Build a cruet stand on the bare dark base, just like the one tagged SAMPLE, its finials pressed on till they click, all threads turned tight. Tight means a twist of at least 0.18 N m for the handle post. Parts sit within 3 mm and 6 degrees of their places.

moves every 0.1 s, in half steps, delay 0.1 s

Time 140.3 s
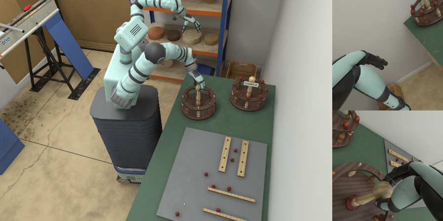C549 R526744499499600500557501418029t510518604i520560605m505559605e474659468 L522719606500600500401500510081t513510603i518411604m503410605e436686645

Rt500498500i500502500m500502500
Rt500498500i500503500m500503500
Rt500498500i500503500m500503500
hold
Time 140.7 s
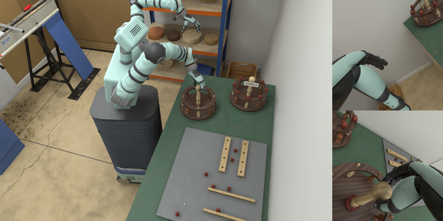C549 R526744499499600500557501418034t510516604i520563605m505562605e474659468 L522719606500600500401500510081t513510603i518411604m503410605e436686645

Rt501498500m500502500
Rt502499500
R498498496500492500500
R498498496500454500500
R497498499500414500500m500501500
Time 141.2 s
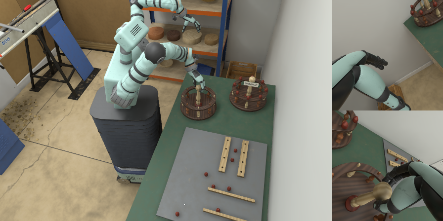C549 R526744499499600500563500422037t512514604i520564605m505564605e474659464 L522719606500600500401500510081t513510603i518411604m503410605e436686645

R497498497500394500500
R496496495502390499500
R497498497503390501500
R499498498501390502500
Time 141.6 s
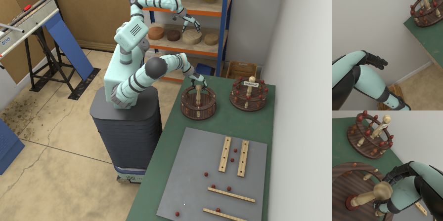C549 R526744499499600499599501490038t512514604i520564605m505565605e476668436 L522719606500600500401500510081t513510603i518411604m503410605e436686645

R499498498500390500500
R498498496502388499500
R498498496503388501500
R499498498503390501500t500503500i500497500m500498500
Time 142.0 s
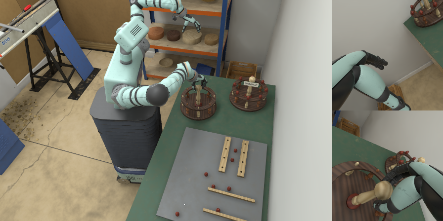C549 R526744499499600498581502559038t512514604i520564605m505565605e476680421 L522719606500600500401500510081t513510603i518411604m503410605e436686645

R499498498503390501500t500505500i500495500m500496500
R499498498503396501500i500495500
R497496499505434502500t501500500i500499500m500501500
R496496500503484501500t501503499i499497499m500499499
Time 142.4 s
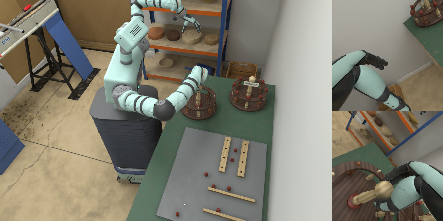C549 R526744499501600499507501600032t512518604i520562606m505562605e484698417 L523719606500600500401500510081t513510603i518411604m503410605e436686645

R495498498500544500500t501509498i499495499m500497499
R495498498500590500500t501515496i499492498m500493498e463436494
R497496497500608500500t501513497
R497496499502610499500t501513497i499490498m500493498
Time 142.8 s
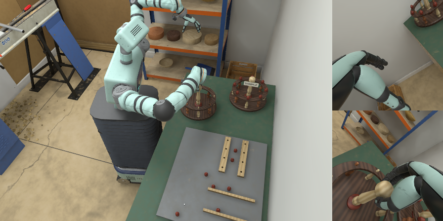C549 R526744499500600498545501589028t512522603i520562605m505562604e478687417 L522719606500600500401500510081t513510603i518411604m503410605e435686645

R498496501502612499500t502512497
R500496500502612499500
R500494500499612498500m500493499
R499494498499612498500t502513497i498492499m500494499e500426619
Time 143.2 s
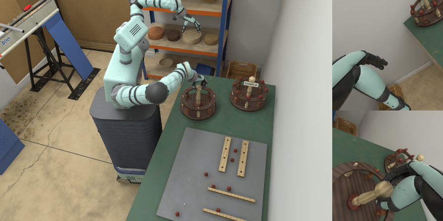C549 R526744499498600500596502527027t513521604i521560605m505561604e476671432 L522719606500600500401500510081t513510603i518411604m503410605e436686646

R499496498499612498500
R499494498498612496500
R498494496497612497500
R498496496497604499500
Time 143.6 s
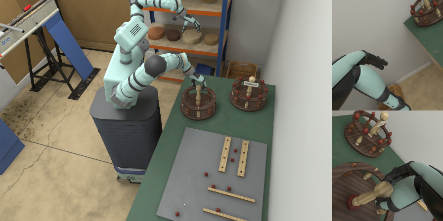C549 R526744499499600500584501446027t513520604i520560605m505560605e474659460 L522719606500600500401500510081t513510603i518411604m503410605e436686646

R497496499499566498500
R497494497
Rt502512498i499494499m500496499
Rt502509498i499495499m500497499
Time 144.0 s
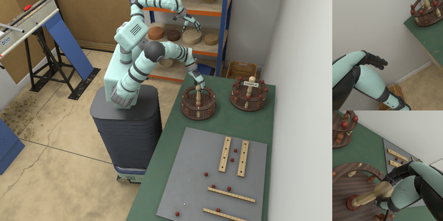C549 R526744499499600500557501418027t513520604i520560606m505560605e473658469 L523719606500600500401500510081t513510603i518411604m503410605e436686645

R497496499
Rt501507498m500498499
Rt500504499i500498499m500499499
Rt500500501i500499500m500499500
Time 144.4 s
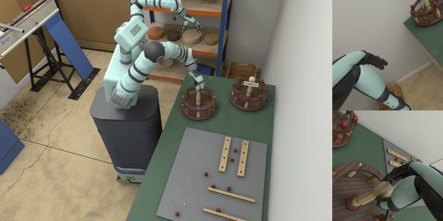C549 R526744499499600500557500418030t513519605i520561606m505561605e473659469 L522719606500600500401500510081t513510603i518411604m503410605e436686645

Rt500499500i500501500m500501500
Rt500498500i500501500m500501500
Rt500498500i500502500m500502500
Rt500497500i500503500m500503500
Ri500503500m500503500
Rt500497500m500501500
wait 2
R497498497500476500500i500499500
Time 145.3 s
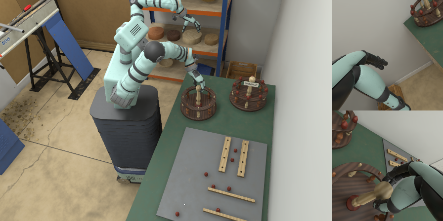C549 R526744499500600500557500418038t513515604i520565606m505565605e473659469 L522719606500600500401500510081t513510603i518411604m503410605e436686646

R498498496500432500500
R498498496500400500500
R497498497500390500500
R497496497500390500500
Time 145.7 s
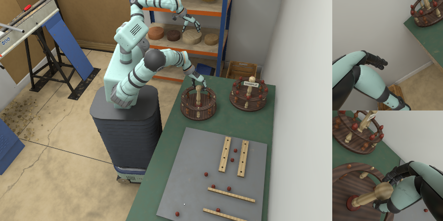C549 R526744499499600499595500470038t513514604i520565606m505564605e475662448 L522719606500600500401500510081t513510603i518411604m503410605e436686646

R497496499503390501500
R497498499503390501500
R498498496502388499500
R498498496502390499500
